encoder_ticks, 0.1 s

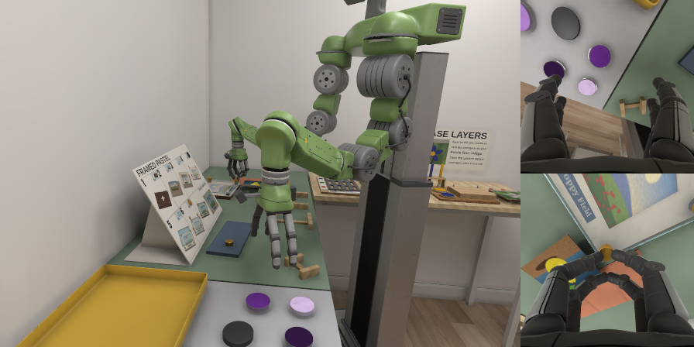R joints 39 8 22 81 120 143 127, 407 -487 54, -4 -6 -100, 72 -70 1, 9, tips 16 -12 145, 18 13 145, -18 5 142, -18 -5 142. L joints 31 -23 76 61 63 -152 133, 410 395 139, 0 0 -100, 17 -98 0, 126, tips 18 74 147, 18 -74 147, -18 -74 147, -18 74 147. Torso joints 738. Base. Camera 549 1036 478, -16 -95 -26, -99 15 4
2497,2140,2296,2967,3408,3677,3492,9,16,-12,145,18,13,145,-18,5,142,-18,-5,142,2396,1786,2915,2746,2768,321,3558,126,18,74,147,18,-74,147,-18,-74,147,-18,74,147,738,0,0,2048

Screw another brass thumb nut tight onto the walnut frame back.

2498,2148,2274,2965,3410,3671,3570,0,19,9,134,18,-20,126,-18,-17,129,-18,16,129,2393,1786,2917,2744,2768,320,3561,126,18,74,147,18,-74,147,-18,-74,147,-18,74,147,737,0,0,2048
